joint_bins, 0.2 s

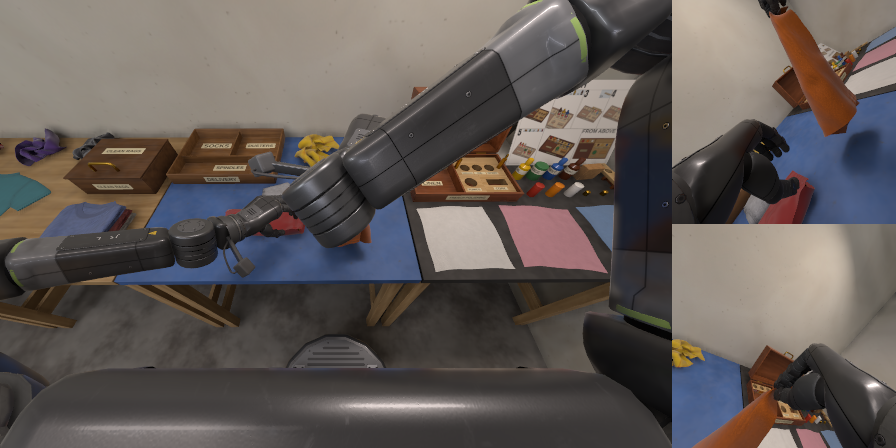R joints 125 8 -109 129 60 -114 136, 402 -53 360, 55 -22 -81, 75 -30 59, 0, tips 14 38 126, 21 50 126, 5 53 127, -12 47 122, -28 48 110. L joints 71 66 -103 130 -5 -27 79, 404 129 147, 36 -30 -88, -67 57 -47, 39, tips 15 -19 125, 21 -74 126, 4 -74 126, -13 -74 121, -27 -77 109. Torso joints 362. Base. Head 0 54. Camera 66 2 624, 58 0 -82, 0 -100 0

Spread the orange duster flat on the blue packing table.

130 125 117 127 126 138 134 0 128 128 128 128 128 128 128 128 128 128 128 128 128 128 128 127 128 128 128 127 128 128 104 128 128 128 128 128 128 128 128 128 128 128 128 128 128 128 129 128 128 128 128 128
